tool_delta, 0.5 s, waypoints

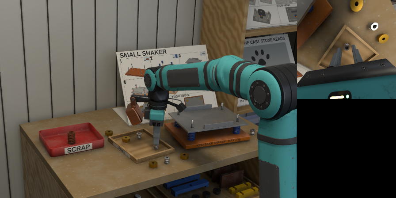R 53 715 1456, 0 100 0, -8 0 -100, 32. Camera 762, 1 36 93, 100 -3 0

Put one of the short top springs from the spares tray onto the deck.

R499500525
